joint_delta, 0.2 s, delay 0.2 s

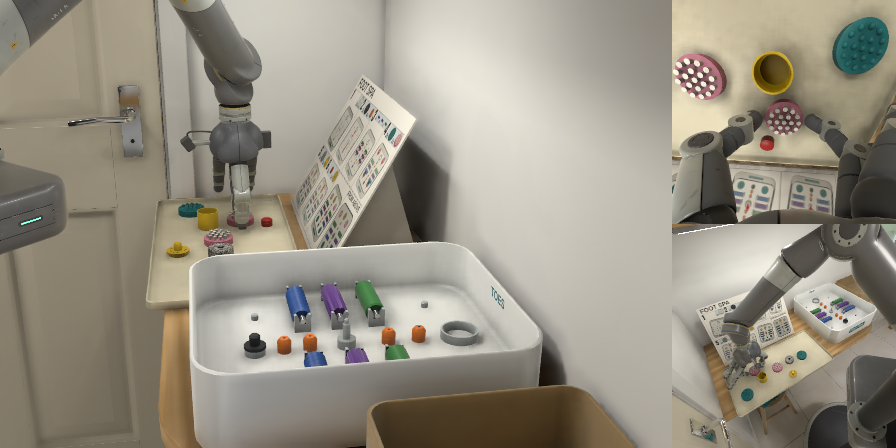R joints -61 46 33 96 -47 55 -44, 110 577 31, 0 0 -100, -74 68 0, 55, tips 0 -41 176, 30 124 157, 0 38 178, -30 121 160. Torso joints 759. Base. Camera 1129 -534 539, -55 77 -34, 81 58 0

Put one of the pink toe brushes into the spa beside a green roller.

R499504498500499495504479t500506500i500500500m500493499r500503497 B500500500
